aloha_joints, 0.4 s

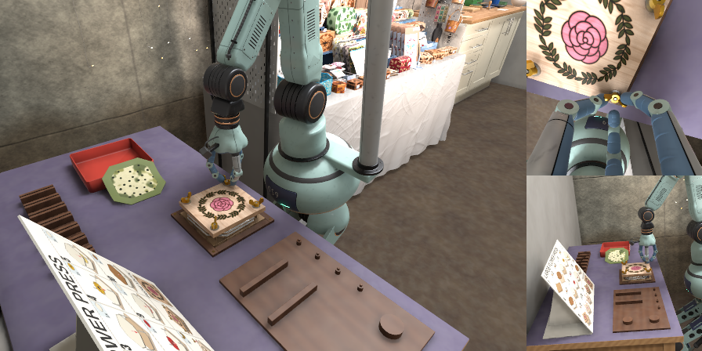R joints -7 -9 141 -3 37 110, 252 33 66, 0 0 -100, -18 -98 0, 22, tips 0 -19 147, 18 9 147, -16 9 147. Torso joints 149. Base. Camera 689 650 560, -56 -62 -54, -75 66 1
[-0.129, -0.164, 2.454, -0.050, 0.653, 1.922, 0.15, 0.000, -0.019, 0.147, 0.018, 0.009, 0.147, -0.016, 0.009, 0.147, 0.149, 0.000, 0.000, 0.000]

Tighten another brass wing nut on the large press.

[-0.143, -0.166, 2.457, -0.055, 0.653, 2.323, 0.05, 0.000, -0.018, 0.147, 0.003, 0.010, 0.142, -0.016, 0.009, 0.147, 0.149, 0.000, 0.000, 0.000]
